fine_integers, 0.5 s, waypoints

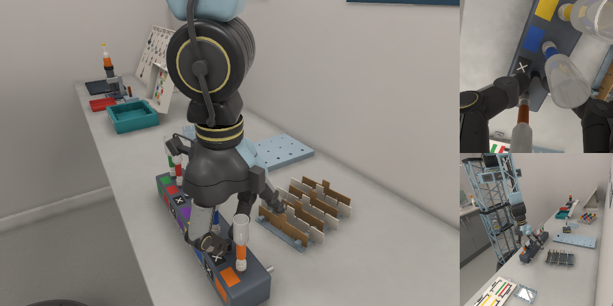R 538 -285 94, 3 1 -100, 91 41 4, 13, tips 0 -20 174, 30 99 175, 0 17 177, -30 108 170. Base. Camera 405 -584 434, 37 78 -50, 90 -44 -2
53829,-28489,9392,17006,26156,469,1335,0,-1982,17436,3034,9911,17500,0,1683,17670,-3034,10774,17050,0,0,0

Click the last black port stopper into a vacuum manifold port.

54027,-27839,16789,17006,26159,466,2013,0,-2265,17519,3034,11839,16201,0,2090,17768,-3034,12183,15977,13,0,-1
